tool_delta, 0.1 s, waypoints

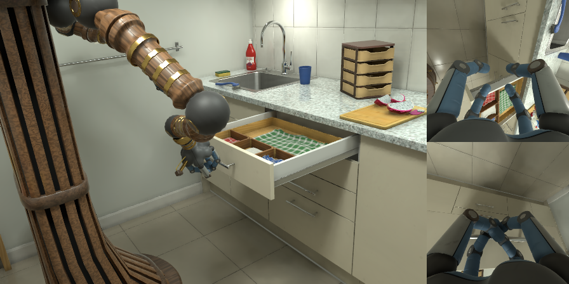R -67 634 1348, 34 84 42, -17 -38 91, 0, tips 0 3 133, -1 5 153, -14 3 152, 3 -10 155. L -223 394 1845, 48 82 31, 11 -40 91, 57, tips 0 39 179, 38 0 179, 0 -39 179, -38 0 179. Base. Camera 1413, -3 35 93, 100 8 0

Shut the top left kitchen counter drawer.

R501498502500501499505t500487524i516492376m509510373r484506370 L500500500501501500499t500500500i500500500m500500500 B501500500
